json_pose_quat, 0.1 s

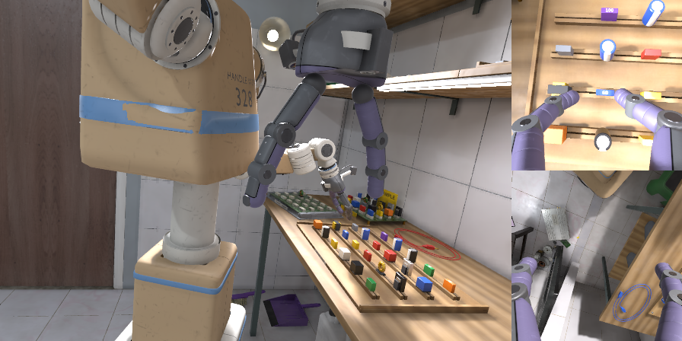R 240 -343 1139, 0 0 -100, 77 64 0, 126, tips 0 -74 146, 0 74 147. L 377 396 901, 46 22 -86, 40 -92 -1, 38, tips 0 28 146, 0 -27 147. Base. Camera 217 -637 1204, -14 97 -19, 98 16 11
{"right": {"position": [0.240, -0.343, 1.139], "rotation": [0.001, 0.422, 0.907, 0.001], "gripper": 0.126, "thumb": [0.000, -0.074, 0.146], "index": [0.000, 0.074, 0.147]}, "left": {"position": [0.377, 0.396, 0.901], "rotation": [0.061, -0.944, -0.196, -0.258], "gripper": 0.038, "thumb": [0.000, 0.028, 0.146], "index": [0.000, -0.027, 0.147]}, "base": [0.000, 0.000, 0.000]}

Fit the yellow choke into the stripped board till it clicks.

{"right": {"position": [0.241, -0.342, 1.139]}, "left": {"position": [0.397, 0.341, 0.899], "rotation": [0.048, -0.947, -0.182, -0.262]}}
